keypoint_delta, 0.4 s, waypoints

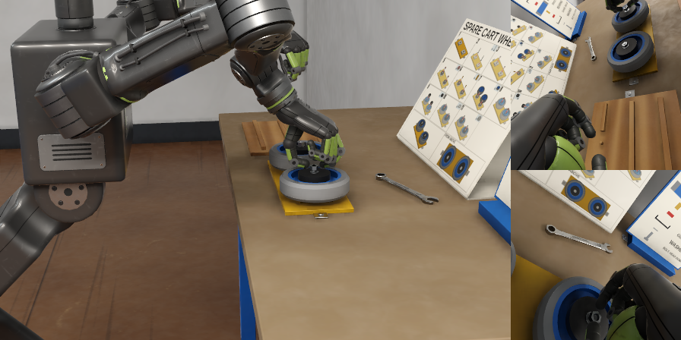R 97 457 1403, 0 100 0, 100 0 -3, 7, tips 18 31 106, 18 63 108, 6 44 72, -10 40 63, -21 39 57. L 57 389 1836, -1 100 -1, -58 0 82, 11, tips 17 -28 106, 17 -66 108, 6 -44 74, -9 -40 66, -21 -39 59. Base. Camera 508, -1 31 95, 100 2 0

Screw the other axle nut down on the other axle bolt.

R501501500505500479498499523t499500500i500500500m499500502r500500503l501499502 L500500500498500503503500496t501500500i500500500m500501500r500500499l499500499 B500500500
